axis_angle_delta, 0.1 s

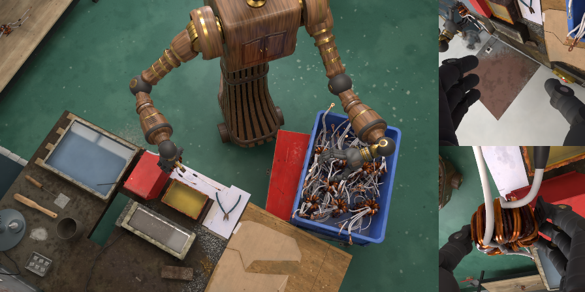R 411 -519 218, -14 -7 -99, 50 -86 -1, 72, tips 0 -52 145, 23 36 147, 0 38 147, -23 32 147. L 695 90 366, -3 -90 -43, 79 24 -57, 78, tips 0 49 145, 23 -47 147, 0 -47 146, -23 -47 147. Camera 1034 -360 1891, -35 4 -94, 29 95 -7

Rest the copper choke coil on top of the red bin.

right position: -1.2 -3.6 -1.6; rotation: -0.56 0.22 0.80 9.1; gripper: 5.7; thumb: 0.0 3.9 -0.7; index: 0.0 -2.4 -0.6; middle: 0.0 -2.5 -0.6; ring: 0.0 -2.0 -0.5
left position: 0.0 0.1 0.0; gripper: 7.9; thumb: 0.0 0.0 0.0; index: 0.0 -0.1 0.0; middle: 0.0 0.0 0.0; ring: 0.0 -0.1 0.0
